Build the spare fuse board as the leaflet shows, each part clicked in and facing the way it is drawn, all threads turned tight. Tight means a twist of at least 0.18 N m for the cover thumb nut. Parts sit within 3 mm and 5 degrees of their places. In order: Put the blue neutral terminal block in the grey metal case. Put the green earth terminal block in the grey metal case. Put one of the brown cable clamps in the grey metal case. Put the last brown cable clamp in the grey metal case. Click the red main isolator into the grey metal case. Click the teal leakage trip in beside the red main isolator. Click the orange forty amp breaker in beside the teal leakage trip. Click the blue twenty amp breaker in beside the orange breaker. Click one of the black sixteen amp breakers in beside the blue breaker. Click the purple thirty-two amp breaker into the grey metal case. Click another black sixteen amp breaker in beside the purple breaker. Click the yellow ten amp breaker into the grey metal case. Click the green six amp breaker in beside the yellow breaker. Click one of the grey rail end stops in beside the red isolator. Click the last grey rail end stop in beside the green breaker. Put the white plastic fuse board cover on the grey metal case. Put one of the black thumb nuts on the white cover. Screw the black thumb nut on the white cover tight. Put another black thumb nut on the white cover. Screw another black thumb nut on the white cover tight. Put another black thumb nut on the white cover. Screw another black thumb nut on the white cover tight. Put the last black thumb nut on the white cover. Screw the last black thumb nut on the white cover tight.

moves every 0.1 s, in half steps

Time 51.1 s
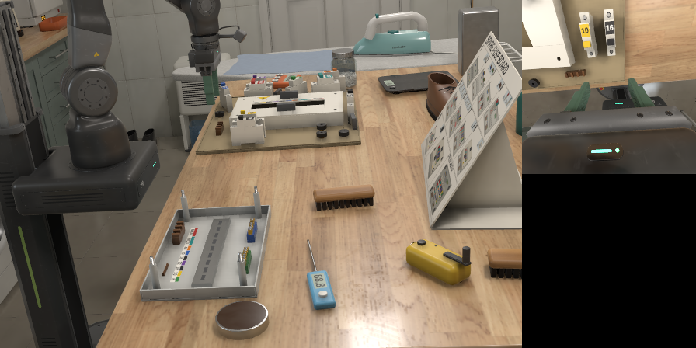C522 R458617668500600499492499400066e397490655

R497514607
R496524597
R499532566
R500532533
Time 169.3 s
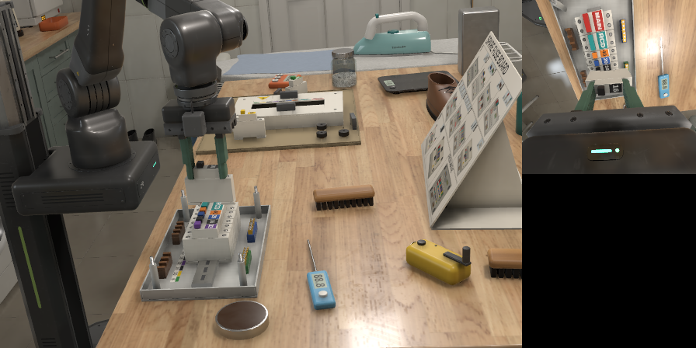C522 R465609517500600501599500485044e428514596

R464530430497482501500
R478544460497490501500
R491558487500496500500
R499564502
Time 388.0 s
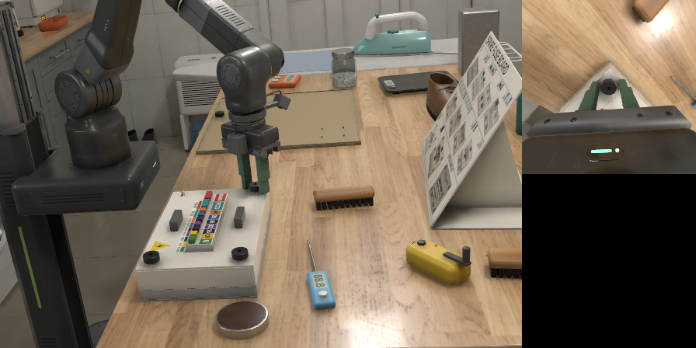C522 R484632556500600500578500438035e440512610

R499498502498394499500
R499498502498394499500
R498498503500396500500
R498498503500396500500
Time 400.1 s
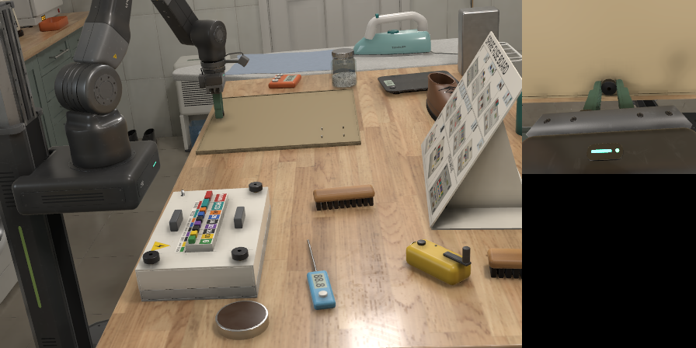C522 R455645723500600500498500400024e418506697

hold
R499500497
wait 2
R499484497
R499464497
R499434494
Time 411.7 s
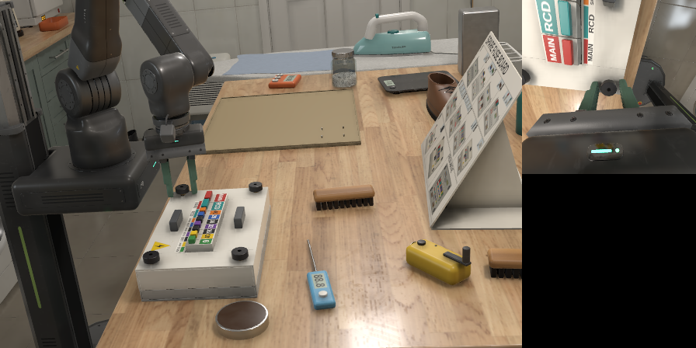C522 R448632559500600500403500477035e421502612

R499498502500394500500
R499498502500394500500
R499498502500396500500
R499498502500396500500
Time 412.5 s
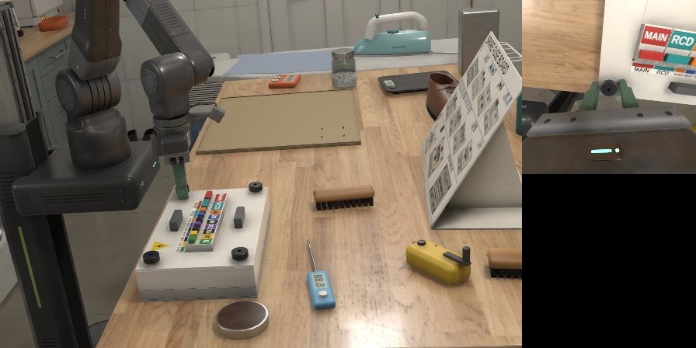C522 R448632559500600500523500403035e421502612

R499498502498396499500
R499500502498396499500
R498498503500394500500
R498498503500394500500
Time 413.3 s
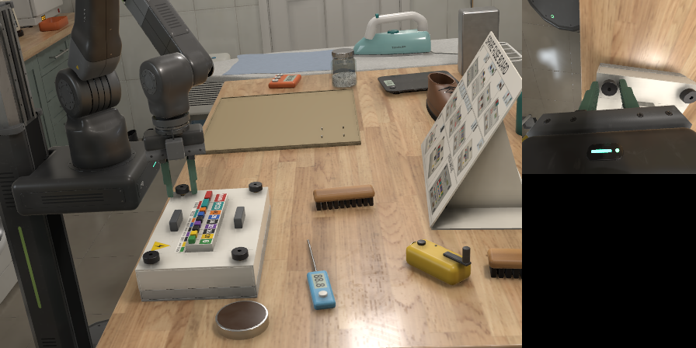C522 R448632559500600500597500523035e421502612

R499498502500418500500
R501498503500460500500
hold
hold
R499500502498500499494
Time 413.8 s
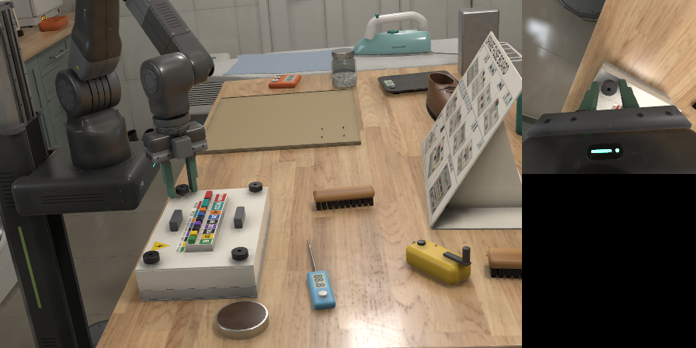C522 R448632559500600500588500548035e421502612

hold
R499498502500500500500
hold
R498498503500500500494
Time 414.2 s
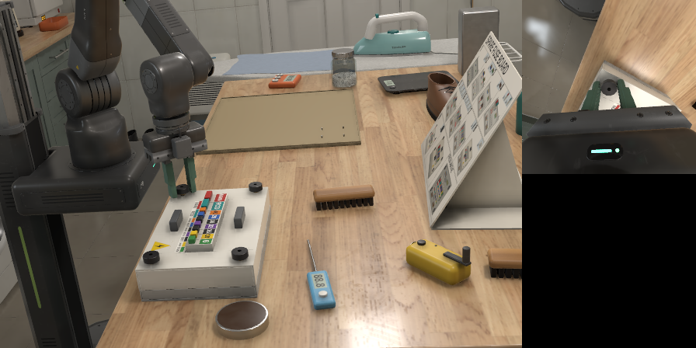C522 R448632559500600500587500549029e421502612

hold
R498500503500500500494
hold
R498500503500524500500
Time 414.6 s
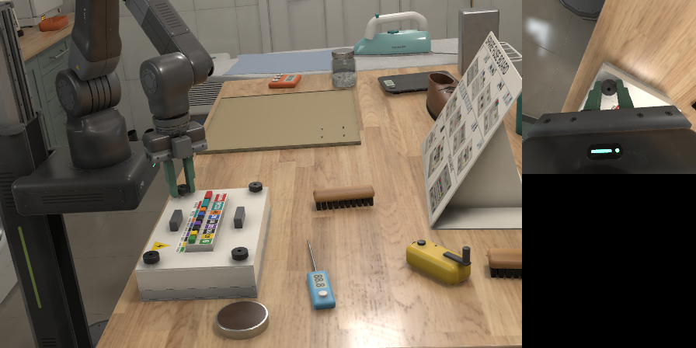C522 R448632559500600500587500549024e421502612

R498500503500566500500
R498500503500594500500
R499500502500604500500
R499498502500606500500
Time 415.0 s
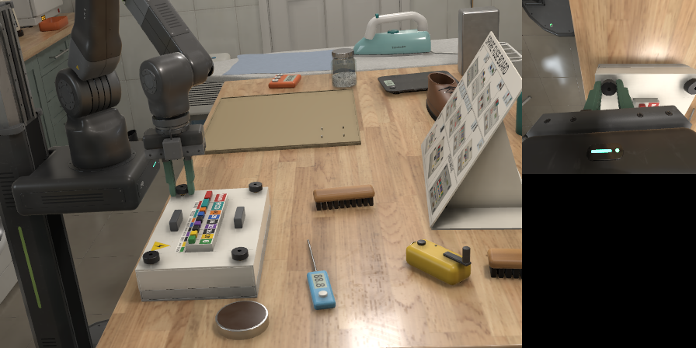C522 R448632559500600500600500490024e421502612

R499498502500606500500
R499498502500604500500
R499498502500604500500
R499498502500606500500
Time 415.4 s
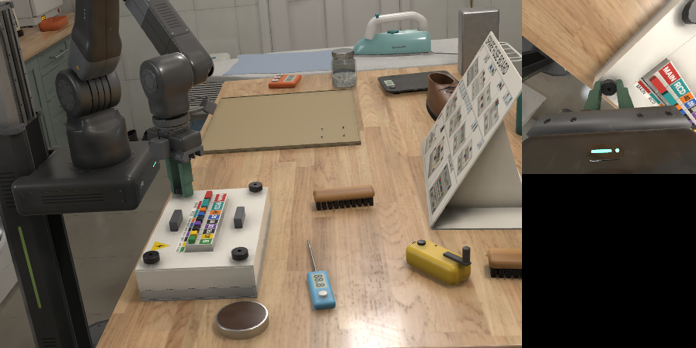C522 R448632559500600500564500423024e421502612

R499498502500606500500
R499498502500606500500
R499498502500606500500
R499498502500606500500
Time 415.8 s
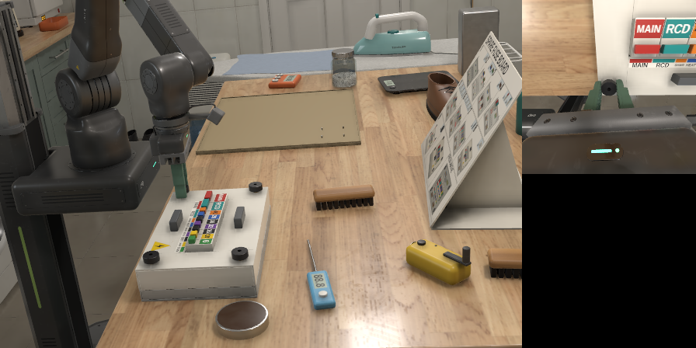C522 R448632559500600500490500400024e421502612

R499498502500606500500
R499498502500606500500
R499498502500604500500
R499498502500604500500
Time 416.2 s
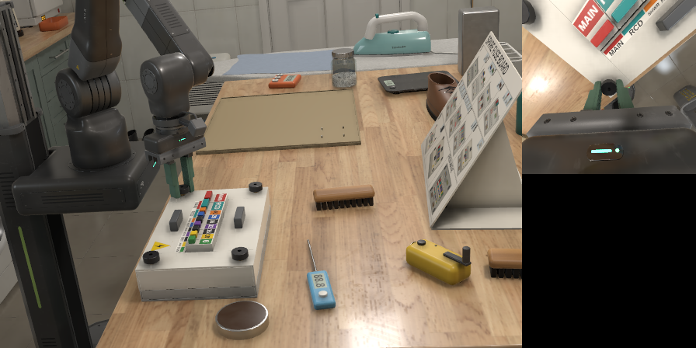C522 R448632560500600500423500437024e421502612

R499498502500606500500
R499498502500606500500
R499498502498606499500
R499498502498606499500
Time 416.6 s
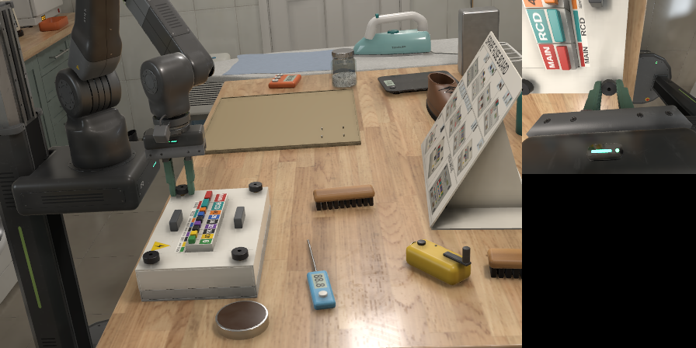C522 R448632560500600500400500510024e421502612

R499498502500606500500
R499498502500606500500
R497498501500606500500
R497498501500604500500
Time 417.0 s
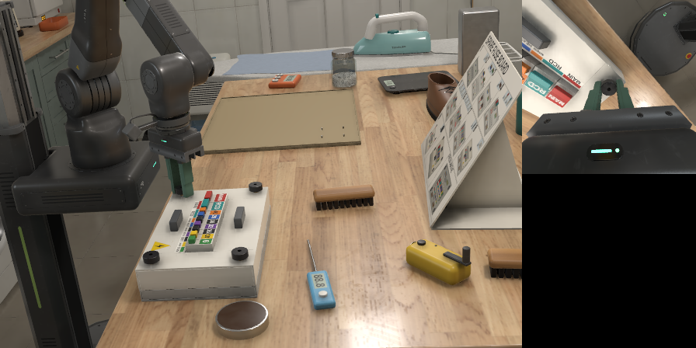C522 R448632560500600500437500578024e421502612

R497498501500604500500
R497498501500606500500
R497498501500606500500
R499498502500582500500
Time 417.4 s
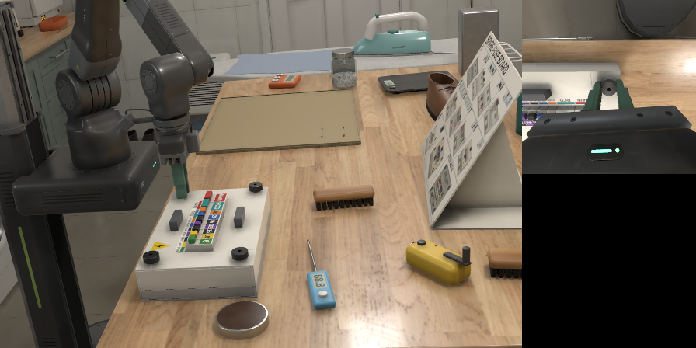C522 R448632559500600501510499600024e421502612

R499498502499540502500
hold
hold
R497498501498500499500
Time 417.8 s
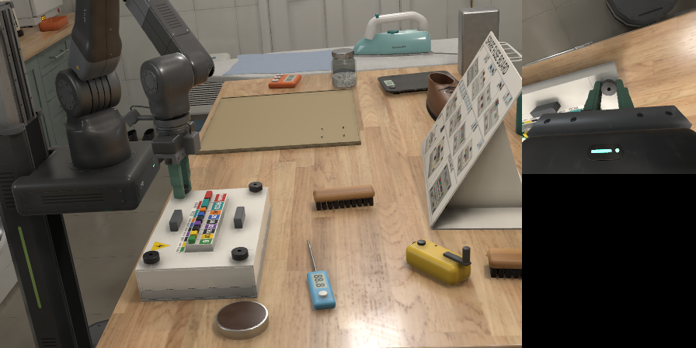C522 R448632559500600500527500596024e421502612

hold
hold
R499498502500500500511
hold
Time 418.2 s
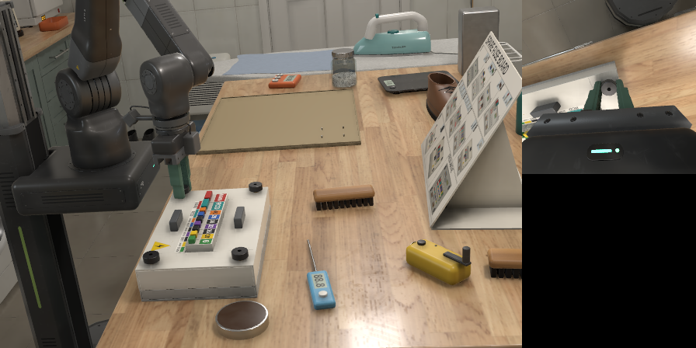C522 R448632559500600501527499596024e421502612

hold
hold
R498498503500476500500
R498498503500436500500
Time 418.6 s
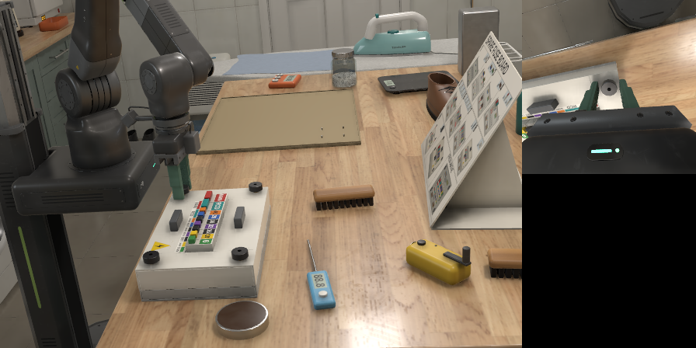C522 R448632559500600500514499599035e421502612

R499498502500406500500
R499498502498396499500
R499500502498394499500
R499498502500394500500
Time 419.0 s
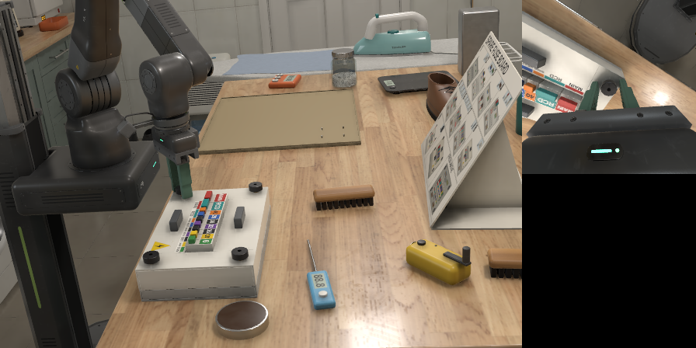C522 R448632559500600500441500581035e421502612

R499498502500394500500
R499498502500396500500
R499500502500396500500
R501500503500394500500
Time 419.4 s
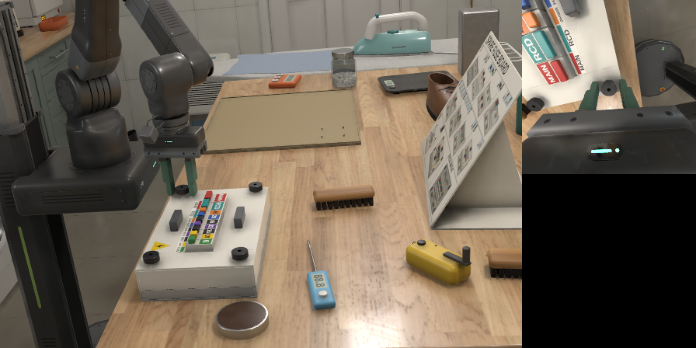C522 R448632559500600500401500516035e421502612

R499498502500394500500
R498498503500394500500
R499498502498394499500
R501498503498394499500
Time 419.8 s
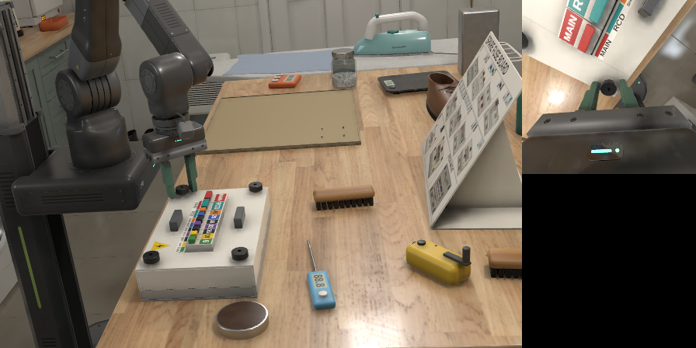C522 R448632559500600500419500441035e421502612

R499498502499396502500
R499500502499396502500
R499500502500394500500
R498498503500394500500
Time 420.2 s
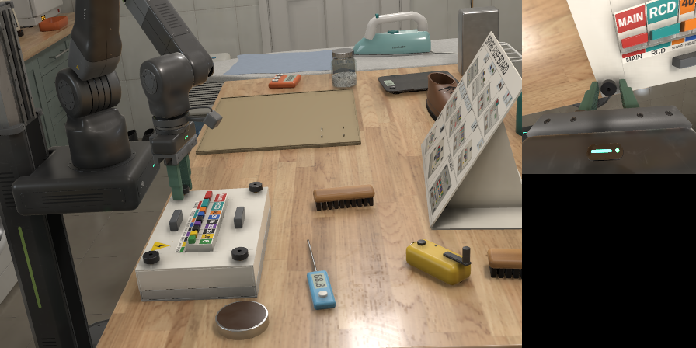C522 R448632559500600500484500401035e421502612

R499498502500394500500
R501498503500394500500
R499500502500396500500
R499498502500396500500
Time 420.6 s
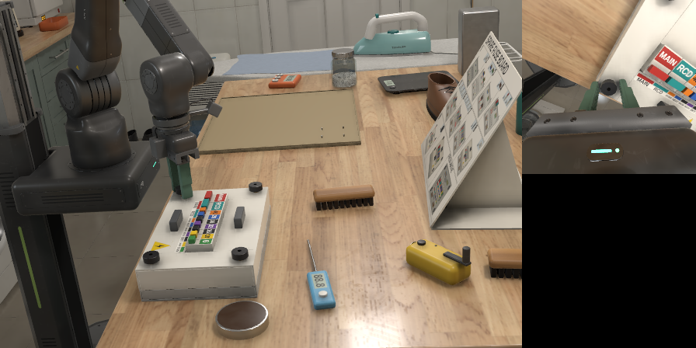C522 R448632559500600500558500419035e421502612

R499498502500394500500
R501498503498394499500
R499500502498394499500
R498500503500396500500
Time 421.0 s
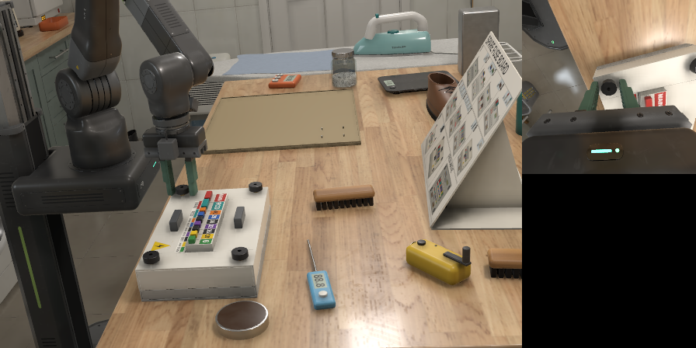C522 R448632559500600500599500484035e421502612

R498498503500396500500
R499498502500394500500
R499498502500418500500
R499498502500460500500
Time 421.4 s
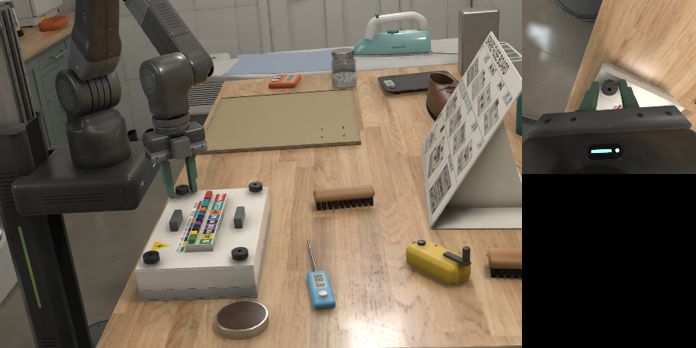C522 R448632559500600500588500547035e421502612

hold
hold
R501500503500500500494
hold
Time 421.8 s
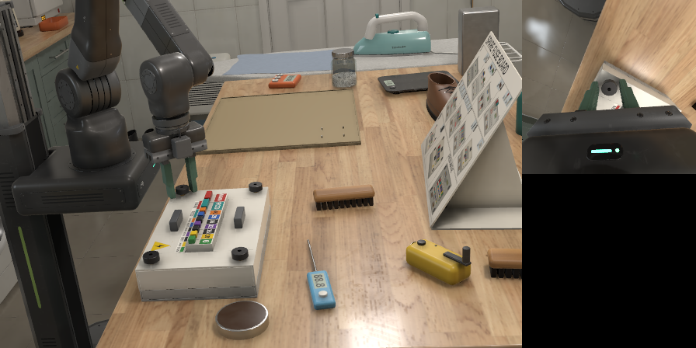C522 R448632559500600500587500549033e421502612

hold
R499498502500500500494
hold
R499498502498500499494
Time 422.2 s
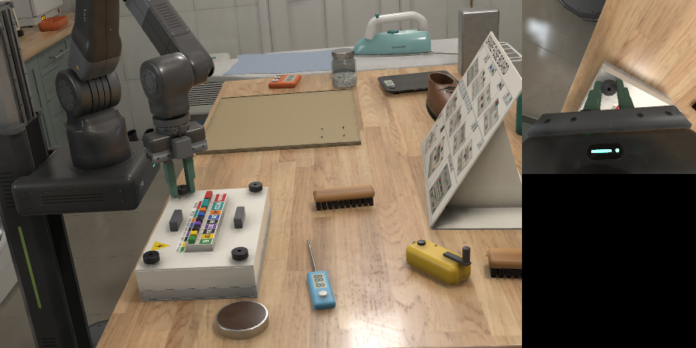C522 R448632559500600500587500549024e421502612

hold
hold
R499498502500524500500
R499498502500566500500
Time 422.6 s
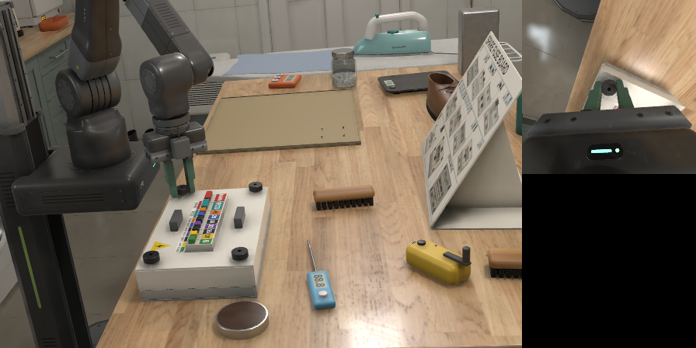C522 R448632559500600500593500537024e421502612

R499498502500596500500
R499498502500604500500
R499498502500604500500
R499498502500606500500
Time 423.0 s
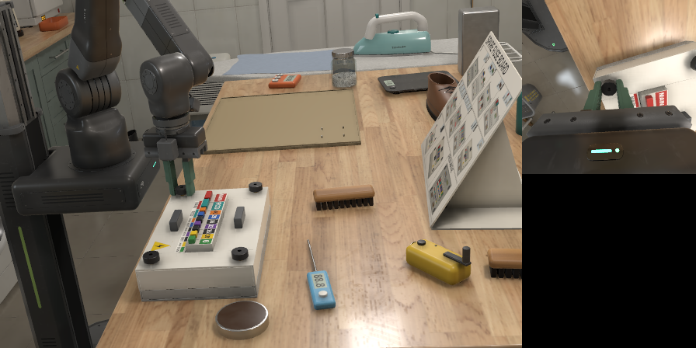C522 R448632559500600500592500462024e421502612

R499498502500606500500
R499498502500606500500
R499498502500606500500
R499498502500606500500
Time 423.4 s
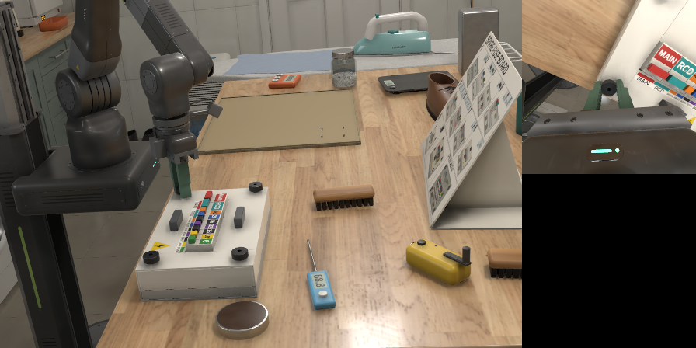C522 R448632559500600500538500407024e421502612

R499498502500604500500
R499498502500604500500
R499498502500606500500
R499498502500606500500
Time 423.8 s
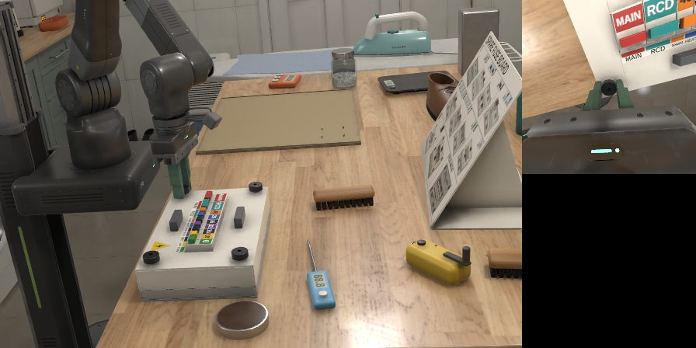C522 R448632559500600500462500408024e421502612

R499498502500606500500
R499498502500606500500
R499498502500606500500
R499498502500606500500
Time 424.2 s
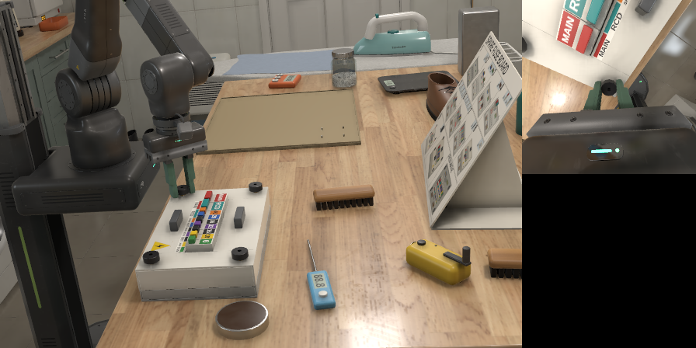C522 R448632559500600500408500462024e421502612

R499498502500606500500
R499498502500604500500
R499498502500604500500
R499498502500606500500
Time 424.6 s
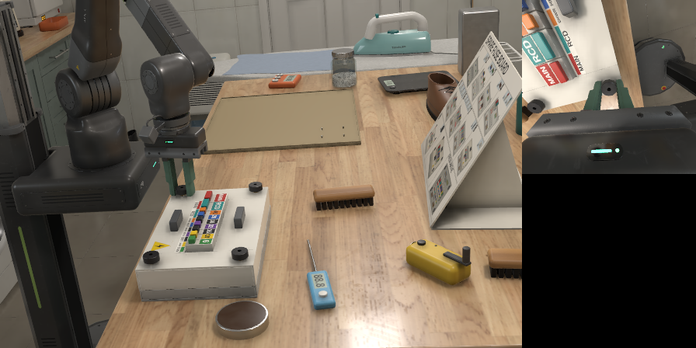C522 R448632559500600500408499538024e421502612

R499496502498606499500
R499496502498606499500
R499496502500606500500
R499496502500606500500
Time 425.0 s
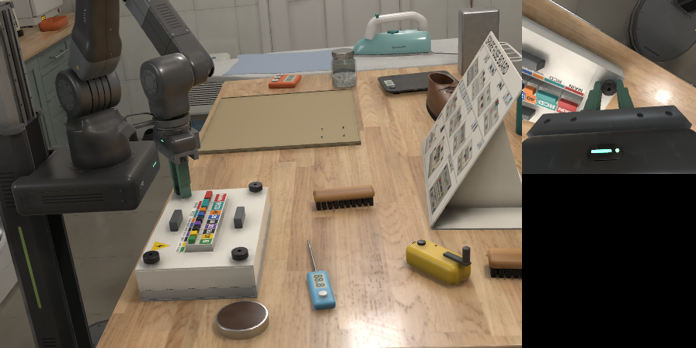C522 R448632559500600501462499592024e421502612

R499496502500606500500
R499496502500606500500
R499496502500582500500
R499496502500540500500
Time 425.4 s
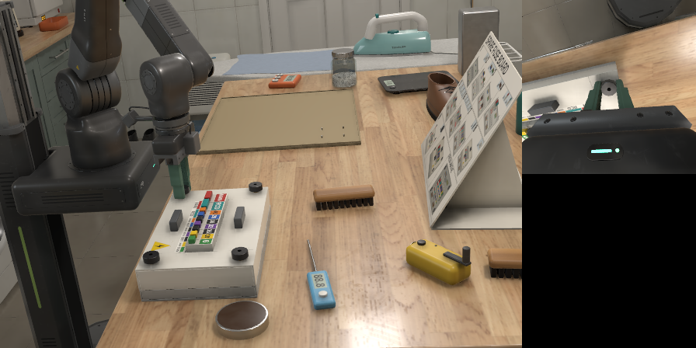C522 R448632559500600500526500596024e421502612

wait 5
R497494501
hold
hold
R499494502500500500511
hold
hold
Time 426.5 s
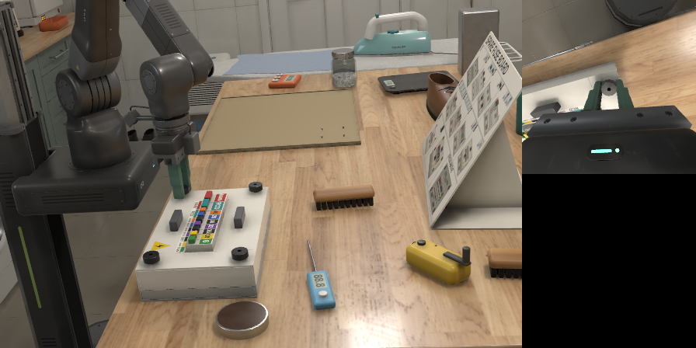C522 R448632559500600500527500596032e421502612

hold
hold
hold
R499500502500476500500
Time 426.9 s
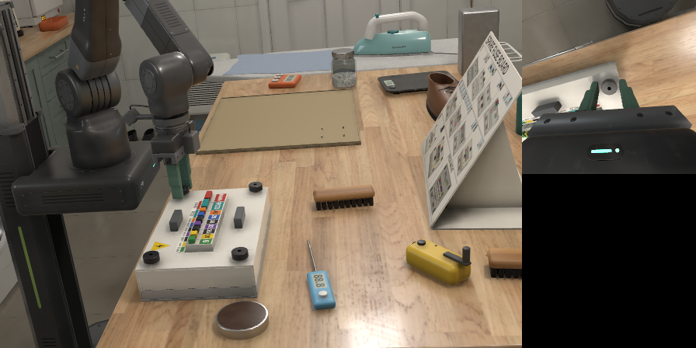C522 R448632559500600500526499597035e421502612

R499500502500434500500
R498498503500406500500
R498498503498396499500
R499498502498394499500
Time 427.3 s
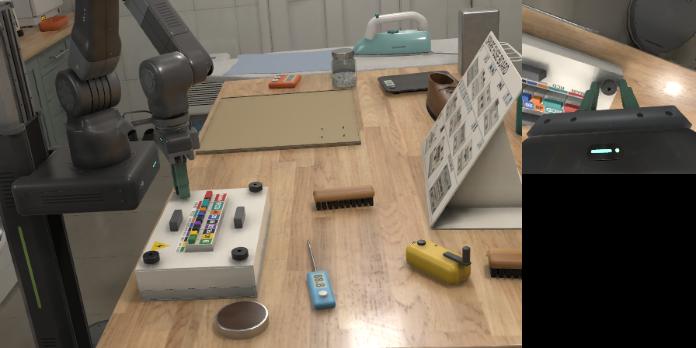C522 R448632559500600500458500591035e421502612

R499498502500394500500
R499498502500396500500
R499500502500396500500
R499500502500394500500
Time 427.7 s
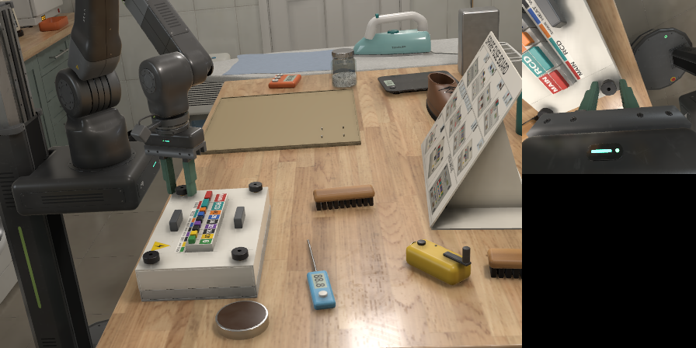C522 R448632559500600500406500535035e421502612

R499498502500394500500
R499498502500394500500
R501498503500394500500
R501498503498396499500
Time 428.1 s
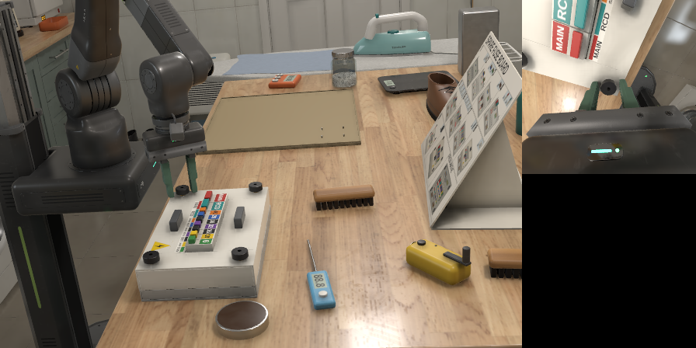C522 R448632559500600501409500458035e421502612

R499498502498396499500
R498498503500394500500
R498500503499394502500
R499500502500394500500
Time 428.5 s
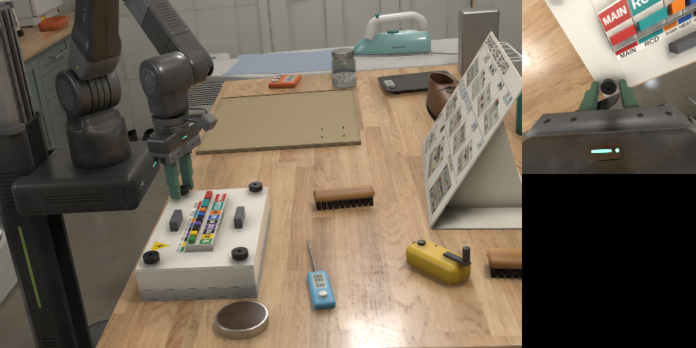C522 R448632559500600500465500406035e421502613

R499498502500394500500
R499498502500396500500
R501498503498396499500
R499498502498394499500
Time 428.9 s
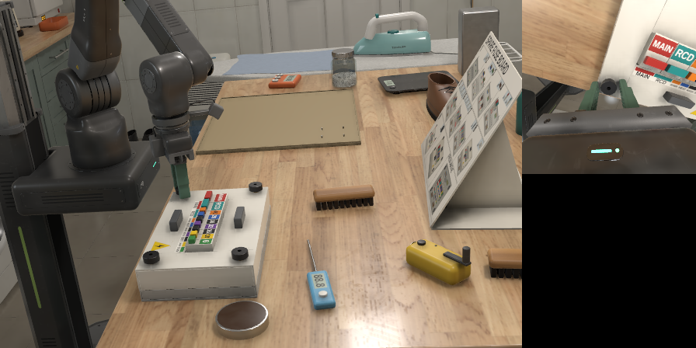C522 R448632559500600500541500409035e421502612

R499498502500394500500
R499500502500394500500
R499500502500394500500
R498498503500396500500
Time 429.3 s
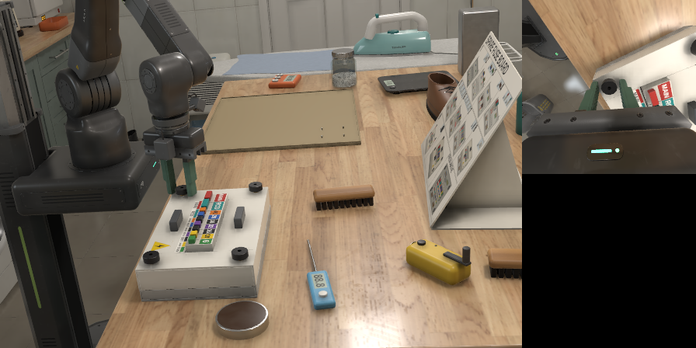C522 R448632559500600501594500465035e421502612

R499498502498396499500
R501498503498394499500
R499498502500394500500
R499498502500418500500
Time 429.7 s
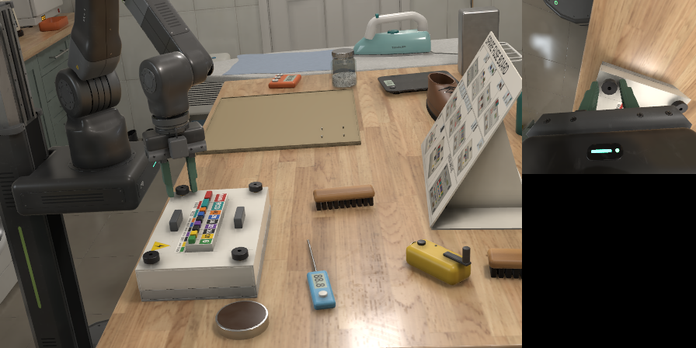C522 R448632559500600500592500540035e421502612

R499500502500460500500
hold
hold
R499498502498500499494
hold
